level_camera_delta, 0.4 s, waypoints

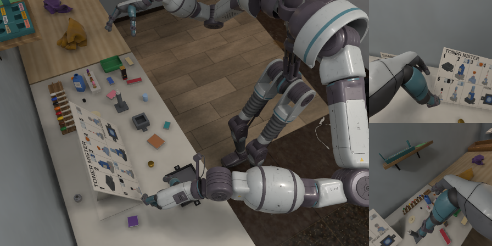R -291 845 1158, -28 64 -71, -90 8 43, 119, tips 21 -14 152, 30 130 154, 6 130 155. L -94 965 416, -52 70 49, 72 5 69, 53, tips 22 -5 153, 22 -101 151, 8 -55 93. Base. Camera 1166, 1 81 59, 100 -1 0

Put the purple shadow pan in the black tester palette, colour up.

R500500500500500500500 L450540450495531492479t502483483i502510484m500500500
